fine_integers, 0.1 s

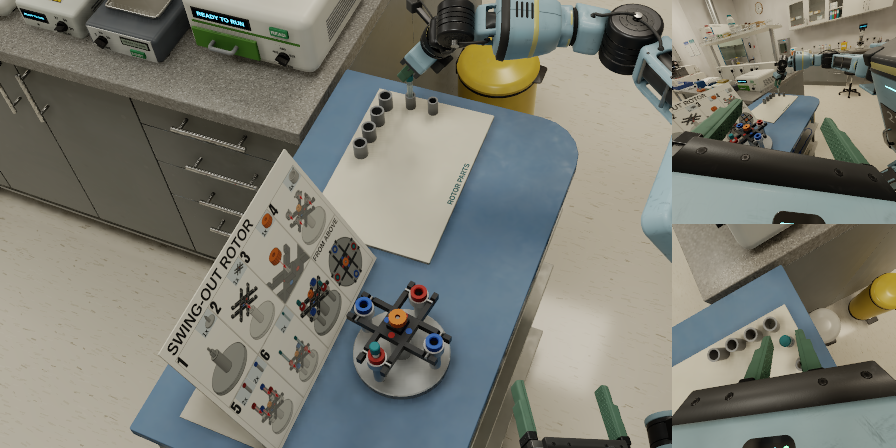R 554 -706 1020, 40 -36 -84, -68 -74 -1, 32. L 425 116 1227, 6 -100 -7, -93 -3 -37, 110. Base. Camera 616 591 2296, 7 -59 -81, -99 4 -11
55416,-70605,101988,26467,-10361,7764,3187,42498,11591,122663,10971,-15282,14834,11000,0,0,0

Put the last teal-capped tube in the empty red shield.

55415,-70609,100389,26499,-10393,7767,3187,42510,11576,122628,10974,-15280,14833,11000,1,18,-1
